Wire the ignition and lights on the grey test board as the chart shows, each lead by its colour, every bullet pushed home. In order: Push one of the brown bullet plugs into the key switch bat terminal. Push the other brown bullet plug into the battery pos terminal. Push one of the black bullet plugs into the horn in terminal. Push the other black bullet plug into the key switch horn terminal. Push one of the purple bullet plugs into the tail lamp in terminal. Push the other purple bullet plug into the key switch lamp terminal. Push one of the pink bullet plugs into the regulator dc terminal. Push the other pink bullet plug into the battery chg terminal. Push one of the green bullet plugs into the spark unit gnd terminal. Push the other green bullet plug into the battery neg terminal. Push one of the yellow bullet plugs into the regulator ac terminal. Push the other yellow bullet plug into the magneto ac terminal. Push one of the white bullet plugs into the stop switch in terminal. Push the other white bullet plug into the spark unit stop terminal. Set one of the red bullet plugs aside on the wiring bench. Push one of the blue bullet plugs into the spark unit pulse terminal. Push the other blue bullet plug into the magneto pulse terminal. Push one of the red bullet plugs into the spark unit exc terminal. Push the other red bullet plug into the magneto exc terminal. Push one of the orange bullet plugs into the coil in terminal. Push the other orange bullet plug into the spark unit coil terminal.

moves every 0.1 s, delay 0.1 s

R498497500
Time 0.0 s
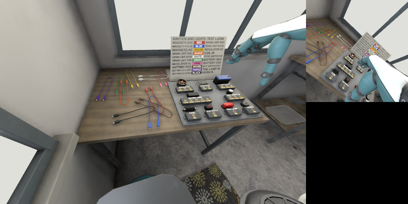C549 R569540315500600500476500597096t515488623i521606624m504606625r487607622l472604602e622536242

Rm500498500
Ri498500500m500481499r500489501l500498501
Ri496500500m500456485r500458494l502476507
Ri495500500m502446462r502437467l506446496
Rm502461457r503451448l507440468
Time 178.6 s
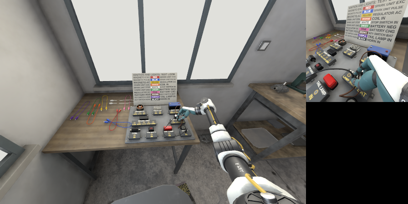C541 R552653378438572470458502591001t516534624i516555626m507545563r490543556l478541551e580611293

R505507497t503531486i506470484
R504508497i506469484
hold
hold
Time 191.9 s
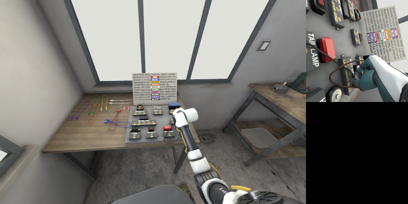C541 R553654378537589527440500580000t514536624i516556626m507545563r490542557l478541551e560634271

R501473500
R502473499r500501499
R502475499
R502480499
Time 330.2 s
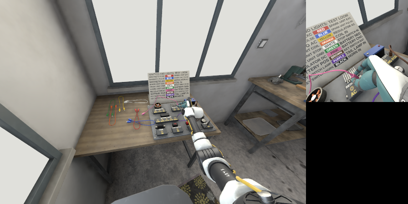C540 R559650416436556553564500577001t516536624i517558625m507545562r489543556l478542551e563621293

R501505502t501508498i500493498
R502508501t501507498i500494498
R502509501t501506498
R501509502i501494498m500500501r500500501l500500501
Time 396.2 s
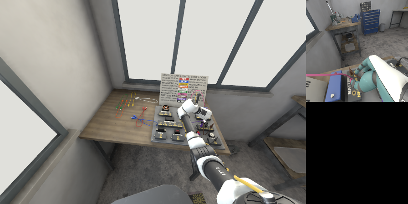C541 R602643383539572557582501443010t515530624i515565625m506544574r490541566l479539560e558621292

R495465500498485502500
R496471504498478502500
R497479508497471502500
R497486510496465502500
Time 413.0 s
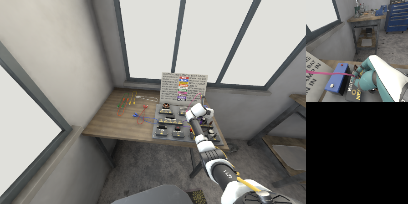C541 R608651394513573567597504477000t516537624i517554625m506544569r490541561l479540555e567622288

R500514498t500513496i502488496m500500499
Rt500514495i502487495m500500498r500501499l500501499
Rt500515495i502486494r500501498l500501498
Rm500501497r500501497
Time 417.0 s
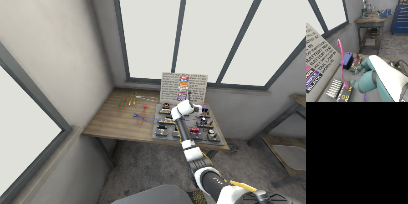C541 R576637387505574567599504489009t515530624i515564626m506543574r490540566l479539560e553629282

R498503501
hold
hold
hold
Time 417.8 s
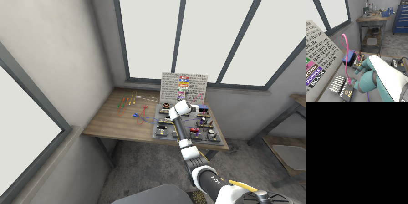C541 R573639390503574567599504490009t515530624i515564626m506543574r490540566l479539560e551629283

R503520518
R503519514
R502516510
R501513505
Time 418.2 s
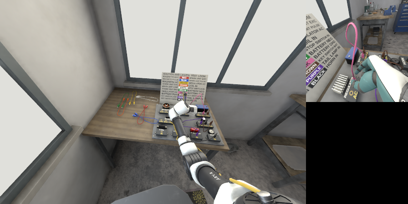C541 R574647397503574567599504490009t515530624i515564626m506543574r490540566l479539560e550626287

R501510503
R502507501
hold
hold
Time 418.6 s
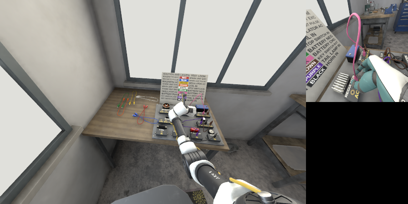C541 R574650398503574567599504490009t515530624i515564626m506543574r490540566l479539560e549625288

R501501499
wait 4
R501500500
hold
hold
R501501499
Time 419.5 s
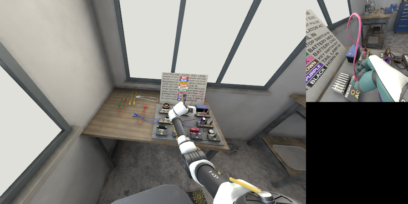C541 R574650398503574567599504490009t515530624i515564626m506543574r490540566l479539560e549625289

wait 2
R501502499t500504500i501493499
R501503498
R501504498t500504500i501495500
Rt500504500i500501500
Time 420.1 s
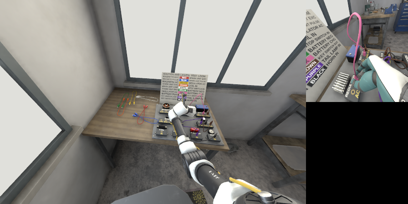C541 R574650398503574567599504490004t515533624i516559625m506543574r490540566l479539560e549625288

R501504499t500503499i500496499
R501505499t501513495i502485494m500500498r500500498l500501498
R501506499t502522490i504476488m500500497r500500497l500500497
R500508498t503528487i506472485m500500497l501500497
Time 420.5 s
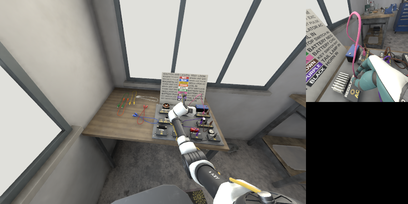C541 R574651398503574567599504490000t516538623i516555625m506543574r490540566l479539559e549626288

R500509498t503529486i505471484m500500497r500500497l501500497
R500511497t504532483i506468481m500500497r500500497
R500513497t504530484i506469482m500500497r500500497l500500498
R500515497t503527487i505472485m500500497r500500497l500500498
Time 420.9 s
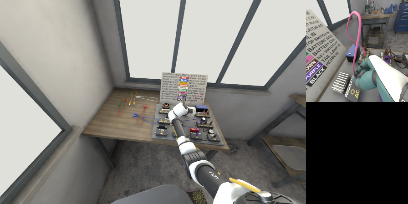C541 R574651399504573568599504490000t516539623i517553624m507543570r491540561l479539555e549626288

Rt502524489i504475487m500500497l500501498
Rt502521491i504478490m500500497r499501497l500501498
Rt501517493i502482492m500500497l500501498
Rt501515495i502485494
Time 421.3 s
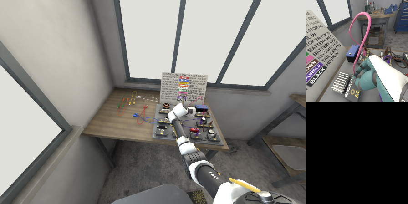C541 R574651399504573569599503491000t516539623i517553624m507544566r490540558l479540553e549626288

Rt500512496i500487495m500501498r500501499l500501499
Rt499510497i499488496r500502499
Rt500509497i501489496m500501499l500501499
R499515496t500508498i501492497
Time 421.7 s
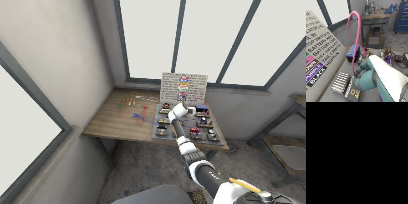C541 R574651399504573569599503491000t516538623i517553625m507544563r490542556l478541551e549626288

Rt499506498i500493497
Rt499505499i499495498r500501500
R499516496m500500501l500500501
R499518495t500507498i501493498
R499520495i501493498
R499522496t499506498l501500500
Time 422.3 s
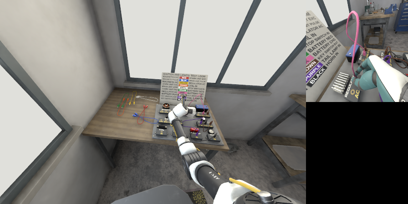C541 R574651399504572569600503491000t517538624i518553625m507545564r490543556l478542551e549626288

Rt499505498i499494498
Rt499505499i499496499
R498522497m500500501r500499501l500499501
R497522496t499506498i500495498
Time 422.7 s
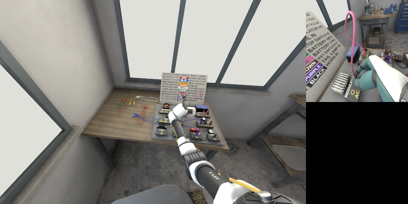C540 R574651399504572569600503491000t517537624i518553625m507545564r490543557l478541552e549626288

Rt499505499i500496499
R498522496t499503499i499497499m500499501r500500501
Rt499504499i499496499l501500501
Rt499503499i499497499m500500501r500500501
Rm500500502r500499501l501500501
Rr500499502l500500501
Rt499504499i500496499
R501502500500500500500t499505499
Rm500500499r500501499
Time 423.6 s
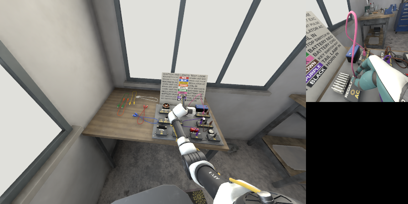C540 R574651399505572569600503491000t516537624i517553625m507544567r490541560l478541554e548626288

Ri500495498
Ri500494498l500500499
hold
R501501499500500500500
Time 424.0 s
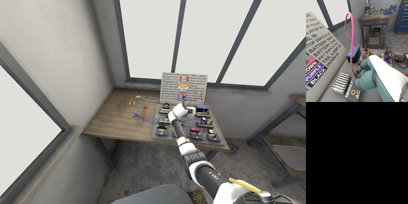C541 R574651399505572570600502491000t515538624i517555625m507544566r490542559l478541554e549626288

hold
R501501499
hold
Ri501493498
Rt501503499i501495499m500500501l501500501
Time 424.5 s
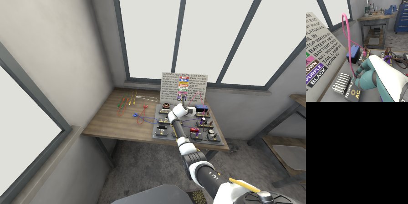C541 R574651399505572569600502491000t515537624i516555625m507544566r490542559l478541553e548626287

Rt500498500i500502500m500500502r500498503l500500502
Rt500494500i499507500m500498505r500499503l500500504
Rt500494500i499508499m500500507
Rt500495500i499507500r500500502
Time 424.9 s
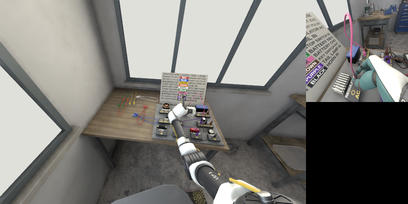C541 R574651399505572569600502491000t515535624i516557626m507543569r490541561l478541555e548626287

Rm500500502r500500502l500500502
Ri500501500m500500501
Rr500500502
R501509498499500501500l501499501
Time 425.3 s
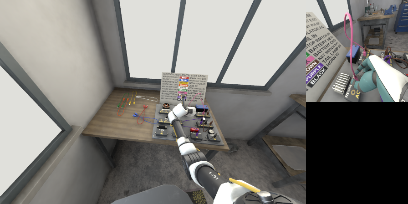C541 R574651399505572569600502491008t515530624i515563625m507543574r490541564l478541558e548626287

R499518495497500502500r500499502
R499518494497500503500
R499506495
R501495495
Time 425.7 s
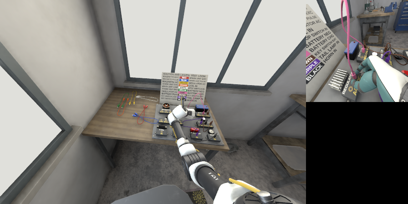C541 R573656397503574567599505490008t515530624i516563625m507544574r490540566l479540559e548627287

R501488494
R499482490
R496475486
R494469482499499500500
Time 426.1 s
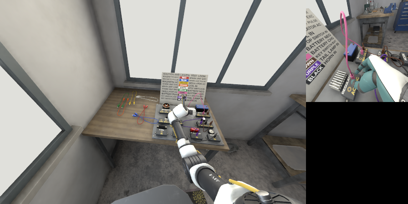C541 R572650394503574567599505490008t515530624i516563625m507544574r490540566l479540559e549628285

R493465480498497501500
R494460480497492502500
R496455480496487502500
R500452483494481503500
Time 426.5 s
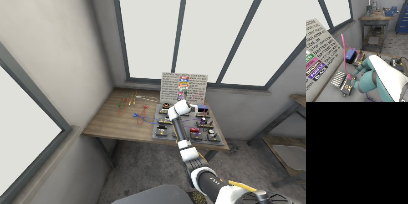C541 R569635387497576565600506498008t515530624i516563625m507544574r490540566l479540559e550630282

R503452486493477504500
R506452489492473503500
R507455491491471502500
R507459492491471501500
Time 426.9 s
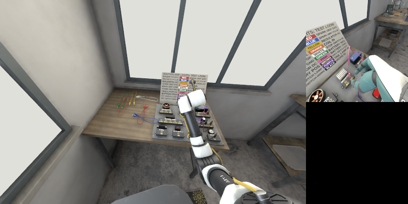C541 R568616381475581553595511528008t515530624i516563625m507544574r490540566l479540559e563626284

R507464492492472501500
R507470493493475501500
R506477494494479500500
R505484495496484500500
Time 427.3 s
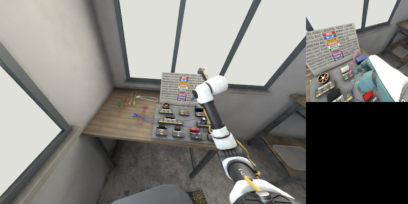C541 R569602378459585532579516559008t515530624i516563625m507544574r490540566l479540559e583614287

R503490496498489500500
R503495497
R503498498500498501500
hold
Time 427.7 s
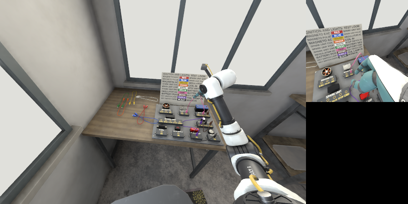C541 R569598377456587524571518568008t515530624i516563625m507544574r490540566l479540559e591607288

R503502498500500500500
R503502498
hold
B501500502
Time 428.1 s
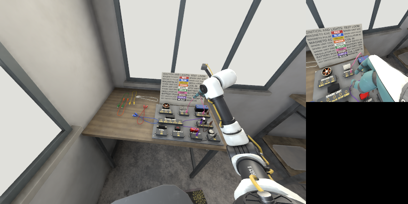C541 R570598377456587523571518568008t515530624i516563625m507544574r490540566l479540559e591607288

B504500508
B510500519
B517499532
B524499544
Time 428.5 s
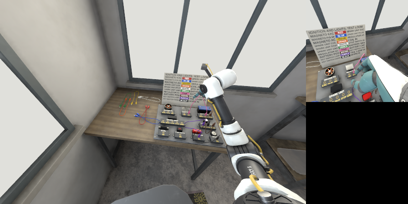C540 R569598377456586524571518568008t515530624i516563625m507544574r490540566l479540559e591607287

R502502500 B530500554
B534501562
B538501570
B541501576
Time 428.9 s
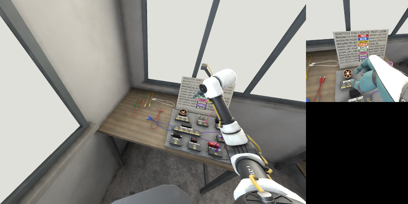C541 R569598377456586523571518568008t515530624i516563625m507544574r490540566l479540559e592607284

B543501580
B543501582
B543501582
B542500579
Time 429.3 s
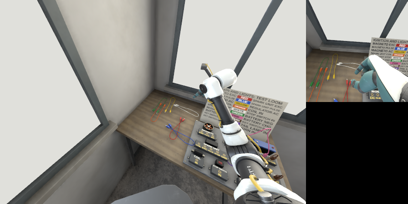C541 R568599375455586523571519568008t515530624i516563625m507544574r490540566l479540559e590607280

B540500575
B536501569
B532501560
B527500551
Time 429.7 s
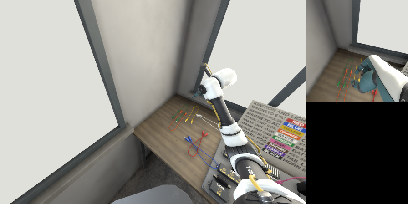C541 R566598373456587523571518568008t515530624i516563625m507544574r490540566l479540559e588607281

B522499541
B515499528
R503498495 B508499515
hold
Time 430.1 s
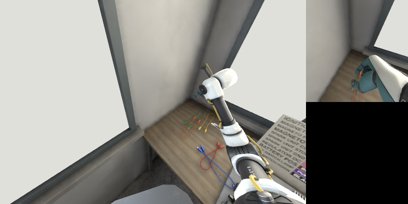C541 R567598373456587523571518568008t515530624i516563625m507544574r490540566l479540559e588607283

hold
hold
R501500499
hold
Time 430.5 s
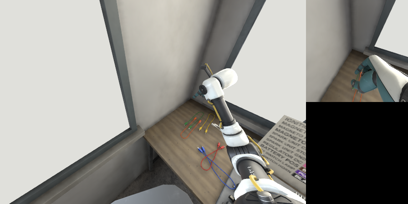C541 R567598373456587523571518568008t515530624i516563625m507544574r490540566l479540559e588607285

hold
hold
R500500497
R500505497500500500500e487510508
R500514497e488518508
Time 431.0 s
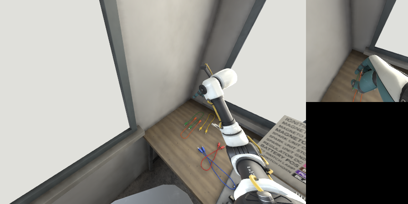C541 R566598374456586523571518568008t515530624i516563625m507544574r490540566l479540559e587607284

R501523497e491525507
R502528498e492529506
R502528498e494529506
R501525497e494528506
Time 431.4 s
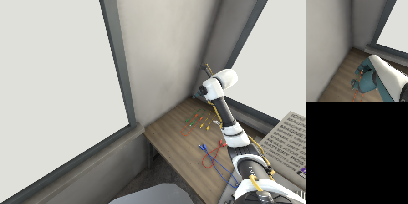C542 R567600372456587523571518568008t515530624i516563625m507544574r490540566l479540559e589605282

R501518496e494525508
R501508496e493519511
hold
hold
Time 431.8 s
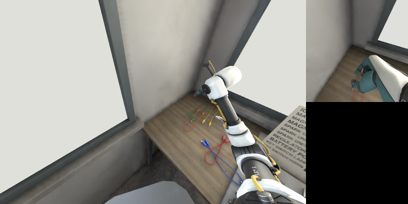C544 R568597368456587523571518568008t515530624i516563625m507544574r490540566l479540559e592604279

hold
hold
hold
R502498496500497500500
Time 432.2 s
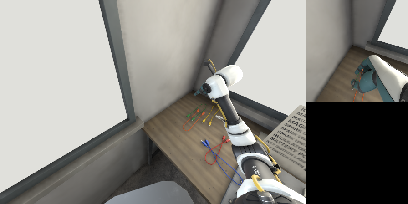C543 R568596368456587523571518568008t515530624i516563625m507544574r490540566l479540559e593604280

R502494495499494500500
R503489493499488499500
R503486492498482498500
R505483491497475498500
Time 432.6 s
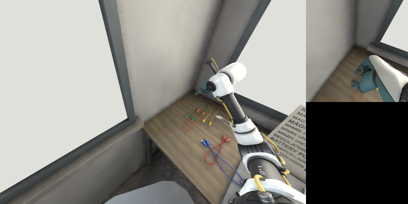C543 R568594367454587516563519576008t515530624i516563625m507544574r490540566l479540559e596600279

R505482491497470498500
R505485490498465498500
R505490490499463498500
R505498491501463498500
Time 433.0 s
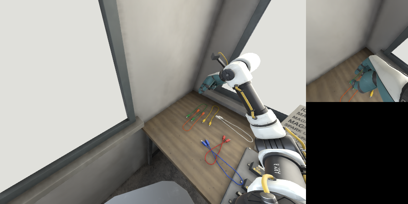C543 R569588364455589493527521594008t515530624i516563625m507544574r490540566l479540559e604588278

R505505492502463499500
R505516493503465501500
R506525494503467503500
R506537495504470505500
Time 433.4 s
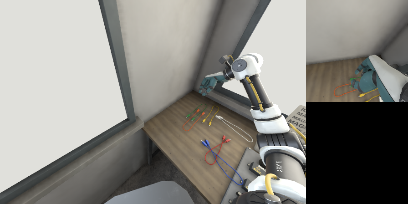C543 R571591362463589475480519596008t515530624i516563625m507544574r490540566l479540559e605585279

R506543496504473507500
R505549498503478509500
R505551499502481509500
R504546499502486508500
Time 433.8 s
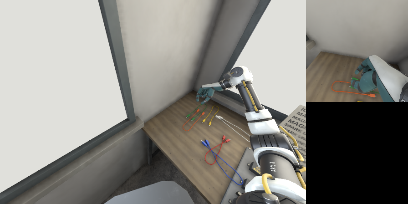C543 R573609361464587465446511584008t515530624i516563625m507544574r490540566l479540559e602590280

R503538498502490507500
R502527498501494505500
R501518497500496503500
R500507498
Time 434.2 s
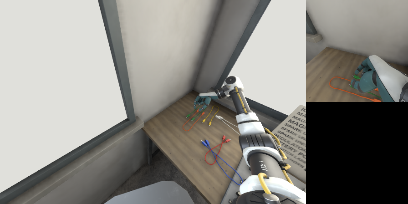C544 R575623362461584461435505576008t515530624i516563625m507544574r490540566l479540559e596595283

R500502497
hold
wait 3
R499497496
hold
